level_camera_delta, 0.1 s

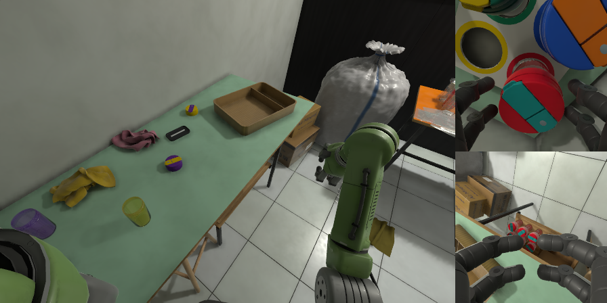R 317 496 400, 12 87 49, -32 49 -81, 13, tips 18 -15 131, 18 14 131, -18 14 130, -18 -15 131. L -822 586 122, -8 100 1, -8 1 -100, 83, tips 18 49 146, 18 -50 146, -18 -49 147, -18 49 147. Base. Camera 708, 0 73 69, 100 0 0

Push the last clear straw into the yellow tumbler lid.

R500500500500500500501t500500500i500500500m500500500r500500500 L501494499500500500497t501499500i500501500m500500500r500499500 B500500500
